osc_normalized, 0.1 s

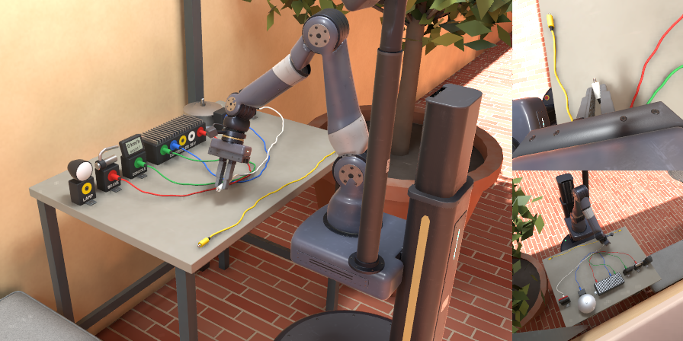R 393 162 59, -5 45 -89, 100 10 0, 13. Base. Camera -562 1315 886, 52 -72 -46, -81 -59 1

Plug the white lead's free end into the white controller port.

[0.062, -0.039, 0.050, 0.005, -0.004, -0.108, 1.00, 0.000, 0.000, 0.000]
